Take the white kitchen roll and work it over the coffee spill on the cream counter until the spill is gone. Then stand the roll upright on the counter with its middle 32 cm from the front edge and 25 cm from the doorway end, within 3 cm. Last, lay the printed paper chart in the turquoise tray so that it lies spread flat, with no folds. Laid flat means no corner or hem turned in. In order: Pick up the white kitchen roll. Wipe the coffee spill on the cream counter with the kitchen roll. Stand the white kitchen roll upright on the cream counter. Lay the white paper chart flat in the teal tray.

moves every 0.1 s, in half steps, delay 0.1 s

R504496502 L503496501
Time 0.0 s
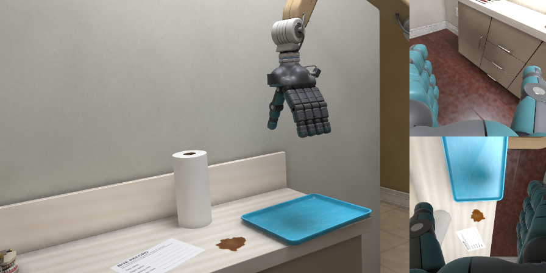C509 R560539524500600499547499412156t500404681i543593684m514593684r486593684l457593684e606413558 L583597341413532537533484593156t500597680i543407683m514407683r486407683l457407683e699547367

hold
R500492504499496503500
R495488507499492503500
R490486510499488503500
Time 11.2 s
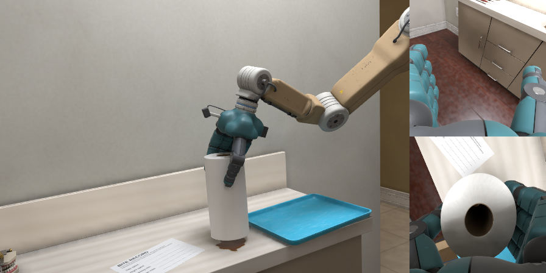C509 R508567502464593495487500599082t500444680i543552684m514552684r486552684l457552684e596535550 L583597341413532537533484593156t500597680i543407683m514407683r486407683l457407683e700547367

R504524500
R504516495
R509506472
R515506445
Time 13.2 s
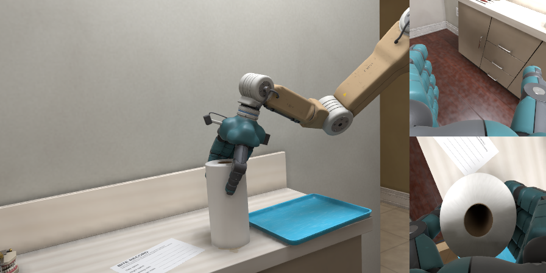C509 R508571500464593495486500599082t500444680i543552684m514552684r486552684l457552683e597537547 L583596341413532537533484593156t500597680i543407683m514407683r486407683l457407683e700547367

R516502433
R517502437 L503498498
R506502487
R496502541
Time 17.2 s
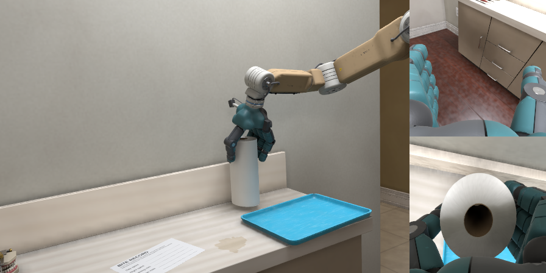C509 R526567567478593528579499562082t500444680i543552684m514552684r486552684l457552683e612509593 L583597341413532537533484593156t500597680i543407683m514407683r486407683l457407683e699547367

R503498501
R502504499
R503508498
R504510500
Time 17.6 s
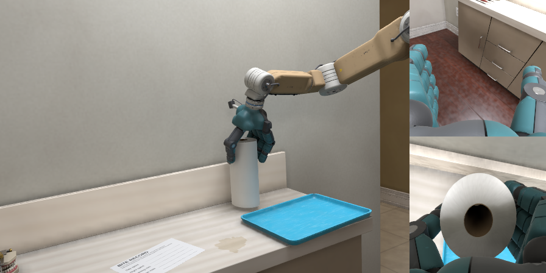C509 R526569567478593528579499562082t500444680i543552684m514552684r486552684l457552683e612511592 L583597341413532537533484593156t500597680i543407683m514407683r486407683l457407683e699547367

R504510500
R504506500t500516499i500493499m500492499r500492499l500493499
R503500501t500505500i500498500m500497500r500497500l500498500
Rt500499500i500501500m500501500r500501500l500501500
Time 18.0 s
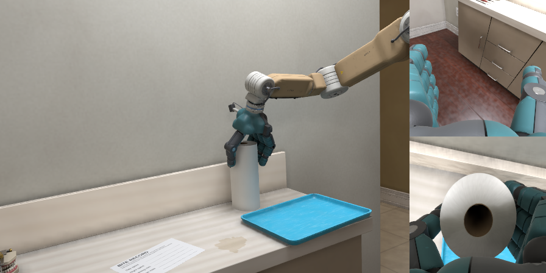C509 R526571568478593529579499562083t500443680i543552683m514552683r486552683l457552683e612513592 L583597341413532537533484593156t500597680i543407683m514407683r486407683l457407683e699547367

Rt500499500i500501500m500501500r500501500l500501500
Rt500499500i500502500m500502500r500502500l500502500
Rt500499500i500502500m500502500r500502500l500502500
Rt500496500i500505500m500506500r500506500l500505500
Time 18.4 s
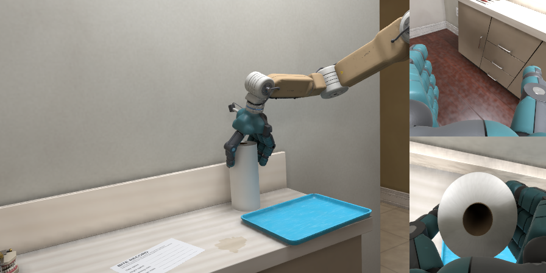C509 R526571568478593528579499562089t500440680i543555684m514555684r486555684l457555684e612513592 L583597341413532537533484593156t500597680i543407683m514407683r486407683l457407683e699547367

Rt500490500i500510500m500512500r500512500l500510500
Rt500483500i500514500m500517500r500518499l500514500
Rt500482500i500516500m500517500r500517500l500516500
Rt500488500m500511500r500511500
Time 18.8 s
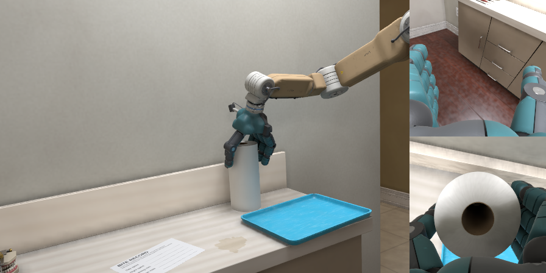C509 R526571567478593528579499562117t500427680i543570684m514570684r486570684l457570684e612512592 L583597341413532537533484593156t500597680i543407683m514407683r486407683l457407683e699547367

Rt500494500
Rt500498500
hold
hold
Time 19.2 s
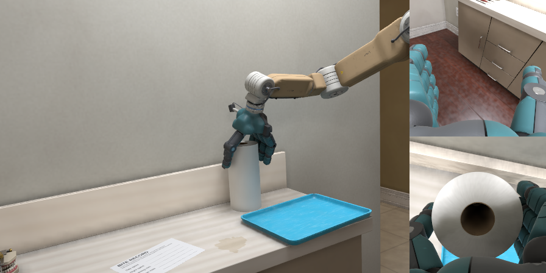C509 R526571568478593528579499562127t500422680i543575684m514575684r486575684l457575684e612513592 L583597341413532537533484593156t500597680i543407683m514407683r486407683l457407683e699547367

hold
R505486497t500497500i500503500m500503500r500503500l500503500
R509474492
R512456489l500503500
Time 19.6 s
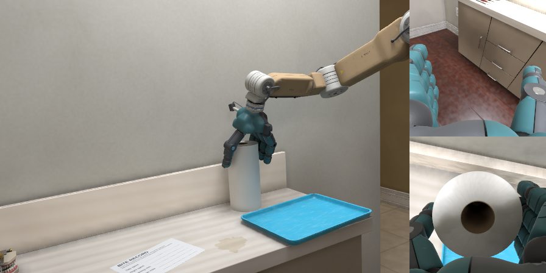C509 R527569567478593528579500562131t500420680i543577684m514577684r486577684l457577684e612511592 L583597341413532537533484593156t500597680i543407683m514407683r486407683l457407683e699547367

R514442485
R516428479498500501500
R515422475t500503500i500498500m500498500r500498500l500498500
R505428465498500501500t500509500i500492500m500492500r500492500l500492500 L502496499
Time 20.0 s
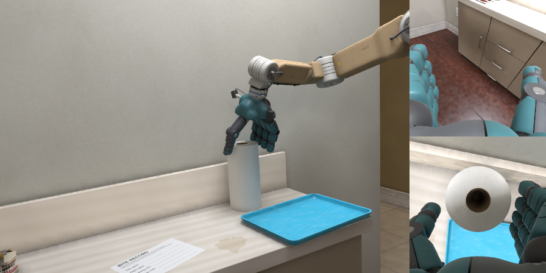C509 R530555562478593528579500562133t500419680i543577684m514577684r486577684l457577684e610500595 L583597341413532537533484593156t500597680i543407683m514407683r486407683l457407683e699547367

R490442455497500502500t500512500i500489500m500489500r500489500l500489500
R472458440492500502500t500512500i500489500m500489500r500489500l500489500
R457472430490500503500t500512500i500489500m500489500r500489500l500489500
R448482422491500505500t500512500i500489500m500489500r500489500l500489500
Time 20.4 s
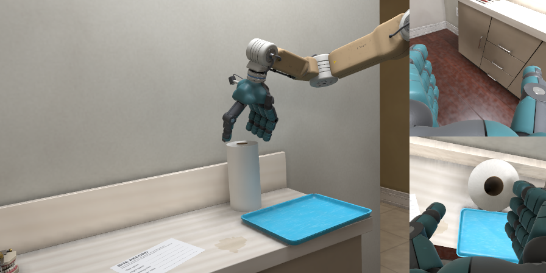C509 R523546550476594523579505561108t500431680i543565684m514565684r486565684l457565684e601505586 L582597341413532537533484593156t500597680i543407683m514407683r486407683l457407683e699547367

R445488416490500506500t500512500i500489500m500489500r500489500l500489500
R446496418488500507500t500512500i500489500m500489500r500489500l500489500
R448508422485498511500t500512500i500489500m500489500r500489500l500489500
R452528429484498512500t500512500i500488500m500488500r500488500l500488500
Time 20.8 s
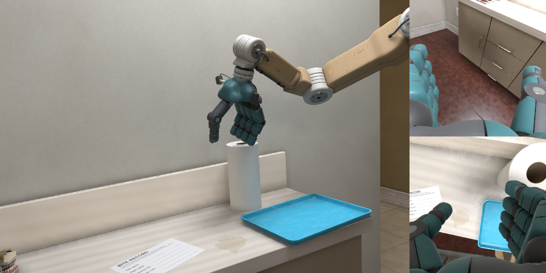C509 R511546532472595514578514561083t500443680i543552684m514552684r486552684l457552684e591516568 L582597341413532537533484593156t500597680i543407683m514407683r486407683l457407683e700547367

R453544435482498513500t500503500i500499500m500499500r500499500l500499500
R454558437479498515500t500511499i500496499m500496499r500496499l500496499
R458566439476498514500t500504500i500496500m500496500r500496500l500496500
R460570442476498514500t500505500
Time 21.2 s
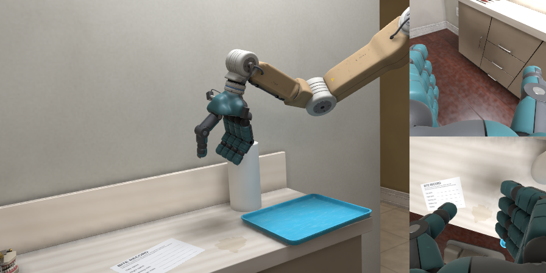C509 R500558517464593499576529558069t500451680i543546683m514546683r486546683l457546683e591524558 L583597341413532537533484593156t500597680i543407683m514407683r486407683l457407683e700547367

R460570442477498516500t500509499i500496500m500496500r500496500l500496500
R460572440477500516500t500502500i500499500m500499500r500499500l500499500
R460570440477500516500
R459570441477498516500
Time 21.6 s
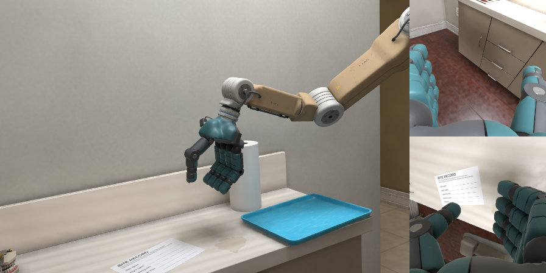C509 R490574504456588483572546552062t500455680i543543684m514543684r486543684l457543684e594532550 L582597341413532537533484593156t500597680i543407683m514407683r486407683l457407683e700547367

R460568442476498514500
R465562448478498513500
R471550459482500513500
R480534470487500510500
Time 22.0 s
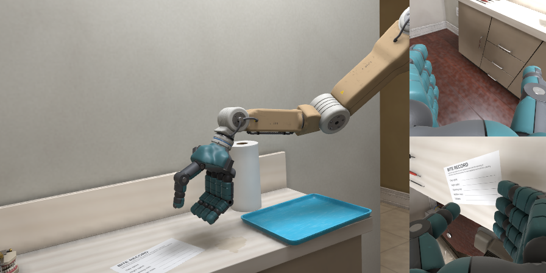C509 R481588492449580469567559544062t500455680i543543684m514543684r486543684l457543684e594536542 L582597341413532537533484593156t500597680i543407683m514407683r486407683l457407683e700547367

R489520481492500507500
R498510492
hold
hold
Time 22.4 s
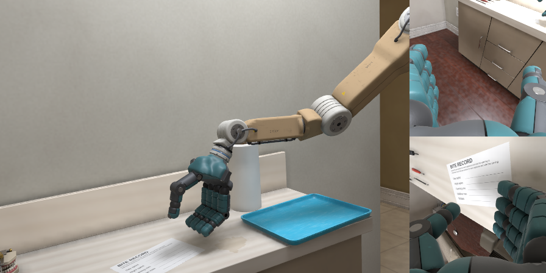C509 R479591489447578466565563542062t500455680i543543684m514543684r486543684l457543684e594536539 L583597341413532537533484593156t500597680i543407683m514407683r486407683l457407683e700547367

hold
R495506496
R487516489
R477528481
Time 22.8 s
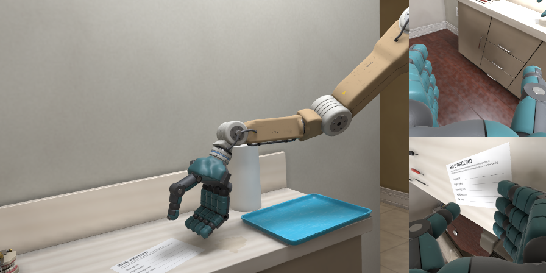C509 R478594488447578466565563542062t500455680i543543684m514543684r486543684l457543684e592535536 L583597341413532537533484593156t500597680i543407683m514407683r486407683l457407683e700547367

R474534478
R480534482
R489530488
R498520497
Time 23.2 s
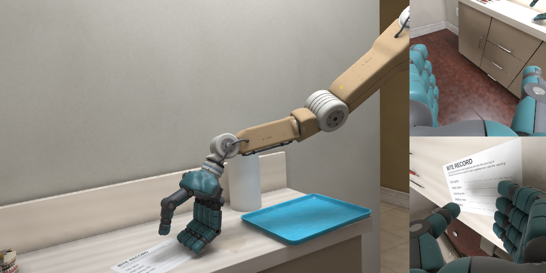C509 R472602483447578466565563542062t500455680i543543684m514543684r486543684l457543684e586530526 L582597341413532537533484593156t500597680i543407683m514407683r486407683l457407683e700547367

R504510500
R506504503
Rr500501500l500501500
Rr500502500l500502500
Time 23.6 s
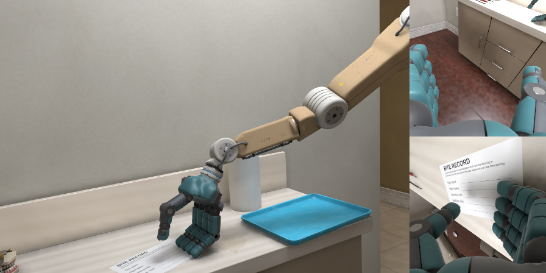C509 R472603483447578466565563542061t500455680i543542683m514542683r486542683l457542683e585528524 L583597340413532537533484593156t500597680i543407683m514407683r486407683l457407683e700547367

hold
R508502502t500497500i500503500m500503500r500505500l500505500
R517504502502502499500t500495500i500506500m500506500r500508500l500508500
R532506503502504496500t500497500i500503500m500503500r500506500l500506500
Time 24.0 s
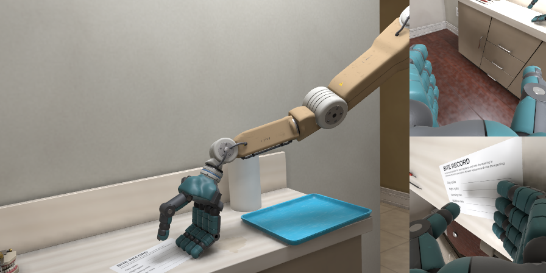C509 R472603483447578467566562542064t500453680i543543683m514543683r486543683l457543683e586529525 L583597340413532537533484593156t500597680i543407683m514407683r486407683l457407683e700547367

R554508506506506490500t500494500i500507500m500507500r500511500l500511500
R572508509508510486500t500498500i500504500m500504500r500509500l500509500
R580508511509512483500t500494500i500508500m500509500r500514500l500514500
R583508512509512483500t500498501i500503501m500503501r500510501l500510501
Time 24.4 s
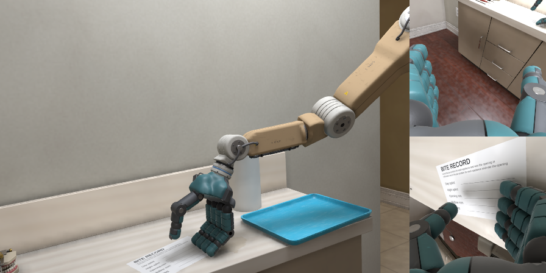C509 R485603484453584474574554540072t500450680i543548683m514548683r486548683l457548683e594538531 L583597341413532537534484593156t500597680i543407683m514407683r486407683l457407683e700547367

R580508511509512483500t500493501i500507501m500507501r500515501l500515501
R579510512510512481500t500497500i500502500m500502500r500511500l500511500
R577512513508510482500t500494500i500505500m500505500r500515500l500515500
R573512513507506484500t500497500i500502500m500502500r500512500l500512500
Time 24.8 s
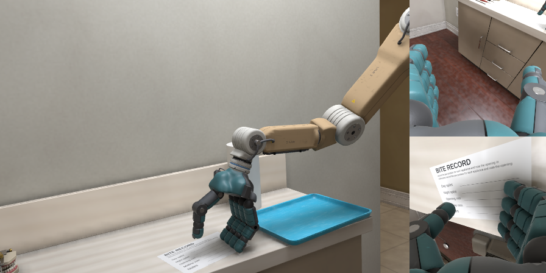C509 R501604486462591483583541536083t500445681i543554683m514554683r486554683l457554683e602545534 L583597340413532537534483593156t500597680i543407683m514407683r486407683l457407683e700547367

R558512513506504487500t500494500i500504500m500504500r500515499l500515499
R538510510504502491500r500514499l500514499
R521498509504502495500r500514499
R511486507502504496500
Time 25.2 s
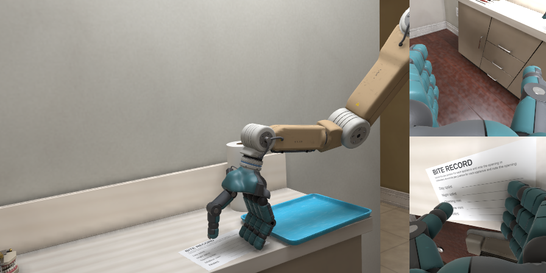C509 R510604488469594487587534536095t500440681i543561683m514561683r486561683l457561683e605547535 L583597340413532537534484593156t500597680i543407683m514407683r486407683l457407683e699547367

R502476503499512498500r500507500
R497474502498520497500r500498500l500499500
R498486501498528492500r500496500l500496500
R498494501497534490500r500495500l500496500
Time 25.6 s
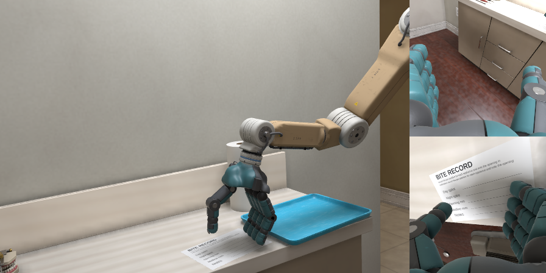C509 R509601489471595490592531522096t500440681i543561683m514561683r486561683l457561683e603545534 L583597341413532537533484593156t500597680i543407683m514407683r486407683l457407683e700547367

R499500503498536489500l500497500
R497498502499536491500
R498500504497536490500
R498498504497536490500
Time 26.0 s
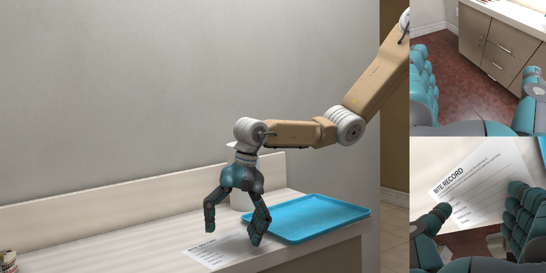C509 R509601489477597495597523495093t500440681i543559683m514559683r486559683l457559683e599543530 L583597340413532537533484593156t500597680i543407683m514407683r486407683l457407683e700547367

R498498504498536489500
R497498502497534490500
R497498502498534492500
R499498505499536491500
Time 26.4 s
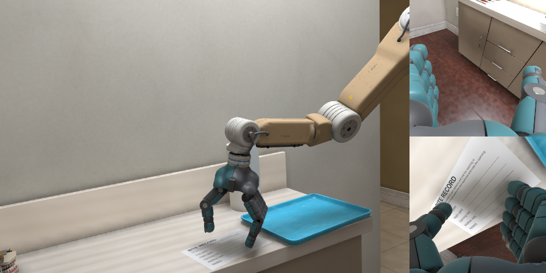C509 R508602489484599499593515468093t500440681i543559683m514559683r486559683l457559683e594539526 L583597340413532537533484593156t500597680i543407683m514407683r486407683l457407683e700547367

R498498504497536490500
R498500504497536490500
R498498504497536490500
R498498504497534490500
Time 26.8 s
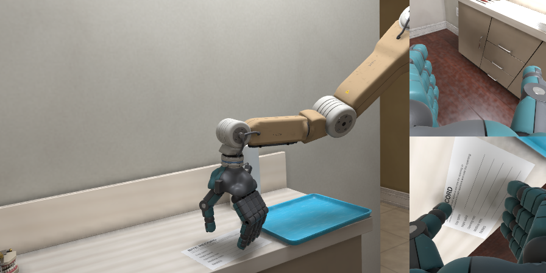C509 R507603490492600500581507442093t500440681i543559683m514559683r486559683l457559683e589534523 L583597340413532537533484593156t500597680i543407683m514407683r486407683l457407683e700547367

R498498504497534490500
R499498503498534492500
R499496503499528494500
R502496503499520494500
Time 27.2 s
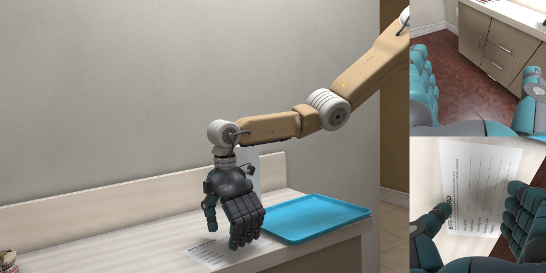C509 R505603490499600500565501424093t500440681i543559683m514559683r486559683l457559683e585528519 L583597340413532537533484593156t500597680i543407683m514407683r486407683l457407683e700547367

R504496502
R503496501500502500500
hold
hold
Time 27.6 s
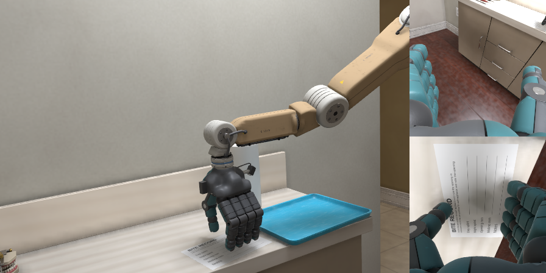C509 R505603490500600500561500421093t500440681i543559683m514559683r486559683l457559683e584526519 L583597340413532537533484593156t500597680i543407683m514407683r486407683l457407683e700547367

hold
hold
R506496503
hold
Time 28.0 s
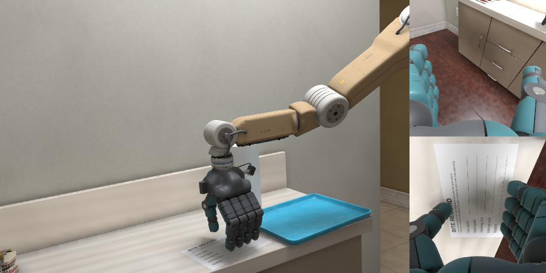C509 R505603490500600500561500421093t500440681i543559683m514559683r486559683l457559683e584527519 L583597340413532537533484593156t500597680i543407683m514407683r486407683l457407683e700547367

hold
hold
R501508502
R500520500500498500500
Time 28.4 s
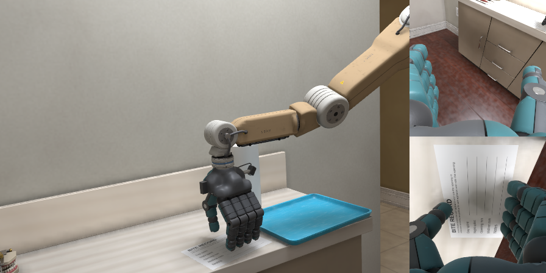C509 R505604491500600500561500421093t500440681i543559683m514559683r486559683l457559683e584526518 L583597340413532537533484593156t500597680i543407683m514407683r486407683l457407683e700547367

R502526499
R502524499
R504520502
R506514503t500499500
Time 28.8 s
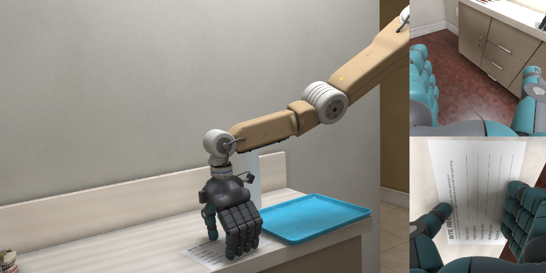C509 R504609490500600500562500422093t500439680i543559683m514559683r486558683l457559683e581523514 L583597340413532537533484593156t500597680i543407683m514407683r486407683l457407683e700547367

R509514504
Rt500499500
hold
Rt500499500l500500501
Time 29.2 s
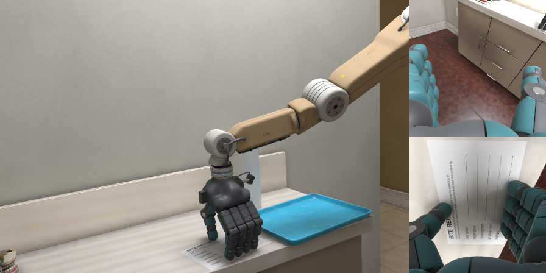C509 R504610490500600500562500422093t500439680i543558683m514558683r486558683l457558683e581522514 L583597340413531537534484593156t500597680i543407683m514407683r486407683l457407683e699547367

Rr500500501
R510510506
R509508504t500502500i500497500m500497500r500497500l500497500
Rt500505500i500498500m500498500r500498500l500498500
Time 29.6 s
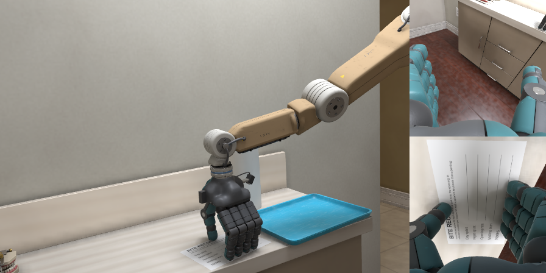C509 R504609490500600499562499422093t500439680i543558683m514558683r486558683l457558683e581522514 L583597340413532537533483593156t500597680i543407683m514407683r486407683l457407683e699547367

Rt500509500i500496500m500496500r500496500l500496500
Rt500513500i500495500m500495500r500495500l500495500
Ri500494500m500494500r500494500l500494500
Rt500512499i500494500m500494500r500494500l500494500
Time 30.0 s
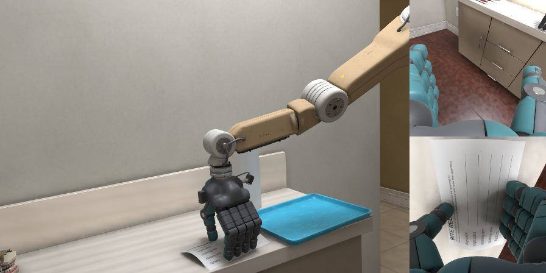C509 R504609489500600499562500422083t500446680i543555683m514555683r486555683l457555683e581522514 L583597340413532537533484593156t500597680i543407683m514407683r486407683l457407683e699547367

Rt500511499i500493500m500493500r500493500l500493500
R511508507i500493500m500493500r500493500l500493500
Rt500508500i500493500m500493500r500493500l500493500
Ri500494500m500494500r500494500l500494500
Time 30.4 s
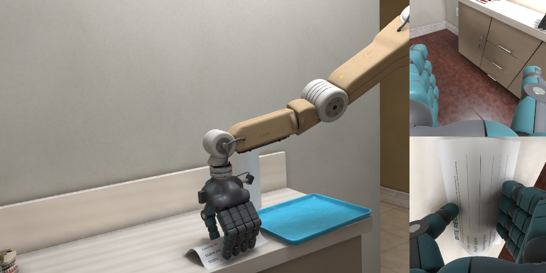C509 R504609489500600499562499422069t500454679i543548683m514548683r486548683l457548683e581522514 L583597340413532537533484593156t500597680i543407683m514407683r486407683l457407683e700547367

Rt500505500i500495500m500495500r500495500l500495500
R513506506i500496500m500496500r500496500l500496500
Rt500504500i500496500m500496500r500496500l500496500
Rt500505500i500495500m500495500r500495500l500495500
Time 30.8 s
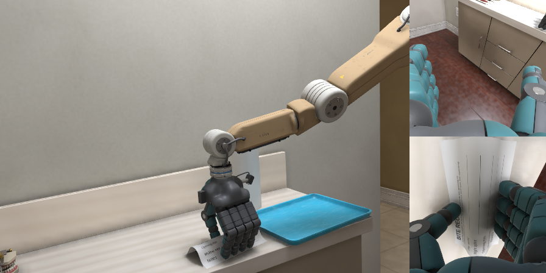C509 R504609489500600499562499422062t500457679i543544683m514544683r486544683l457544683e581522514 L583597340413532537534484593156t500597680i543407683m514407683r486407683l457407683e700547367

R512504509t500506500
Rt500509499i500495500m500495500r500495500l500495500
Rt500509499i500494500m500494500r500494500l500494500
Rt500508499i500494500m500494500r500494500l500494500
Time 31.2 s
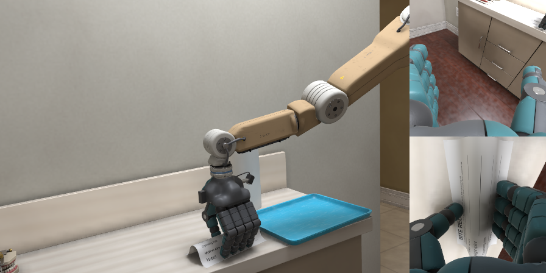C509 R504609489500600499562499422051t500463679i543539683m514539683r486539683l457539683e582523515 L583597340413532537533484593156t500597680i543407683m514407683r486407683l457407683e700547367

R509502508502500499500t500507499i500494499m500494499r500494499l500494499
Rt500507499i500494499m500494499r500494499l500494499
Rt500505500
R508500507t500501500i500497500m500497500r500497500l500497500
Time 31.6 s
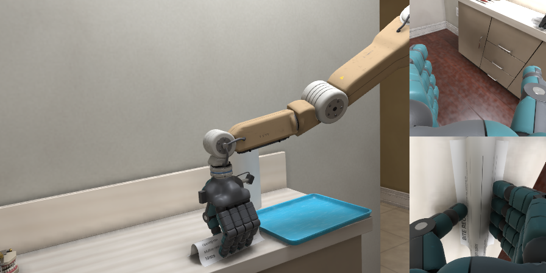C509 R504610490500600499562499422038t500470678i543533682m514533682r486533682l457533682e582523515 L583597340413532537534484593156t500597680i543407683m514407683r486407683l457407683e700547367

Rt500499501
Rt500498501i500499501m500499501r500499501l500499501
R508498507t500497502
R508494507
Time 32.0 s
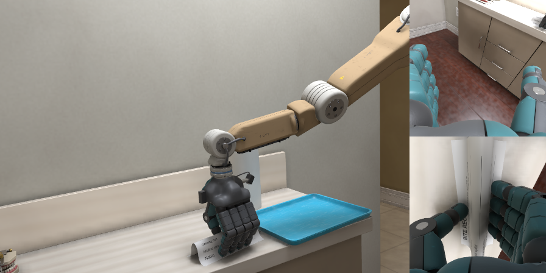C509 R504609490500600499562499422037t500469679i543532683m514532683r486532683l457532683e582523515 L583597340413532537533484593156t500597680i543407683m514407683r486407683l457407683e700547367

R508486507
R506474503499500503500
R504464502497500506500
R505456504489500513500
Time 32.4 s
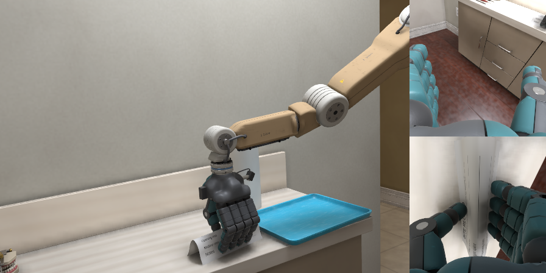C509 R504605490498600499562500422039t500467680i543532683m514532683r486532683l457532683e584527519 L582597340413532537534484593156t500597680i543407683m514407683r486407683l457407683e700547367

R504450502483500519500
R503456505485500518500
R502466503487500514500
R501480502493500508500
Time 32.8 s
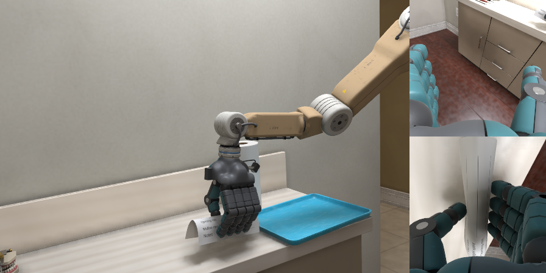C509 R504596490485598488562500422039t500467680i543532683m514532683r486532683l457532683e591535532 L583597341413532537534484593156t500597680i543407683m514407683r486407683l457407683e700547367

R502490499
hold
hold
hold
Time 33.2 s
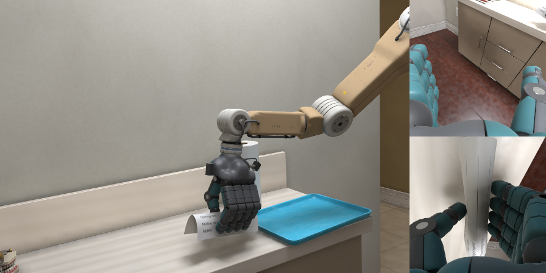C509 R504596490484598487562500422039t500467680i543532683m514532683r486532683l457532683e592536532 L582597340413532537534484593156t500597680i543407683m514407683r486407683l457407683e700547367

R514496508t500499500
R527496514499502503500
R544496523500504504500
R560494532500506504500
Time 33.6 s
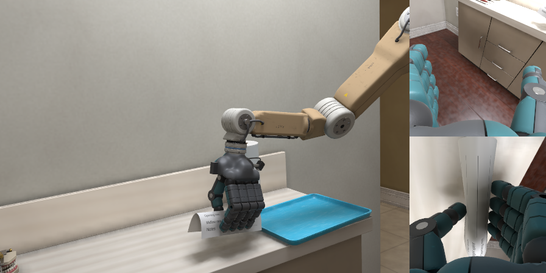C509 R510595493482598488561501421040t500466680i543532683m514532683r486532683l457532683e597539538 L582597341413532537534484593156t500597680i543407683m514407683r486407683l457407683e700547367

R574494540500508504500
R583496547500508504500
R588498548499508503500
R589500550498508501500
